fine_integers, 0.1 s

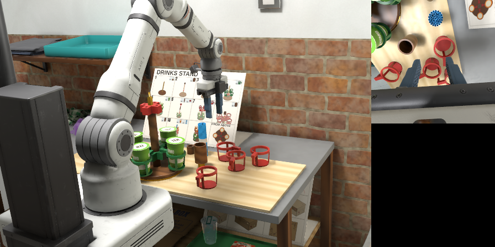R 646 44 192, 0 0 -100, 98 -18 0, 45. Camera -749 -794 714, 78 54 -32, 54 -84 -8
64594,4412,19222,-24096,-20121,66,4511

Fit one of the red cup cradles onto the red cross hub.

67045,2700,13990,-24250,-20070,66,7811
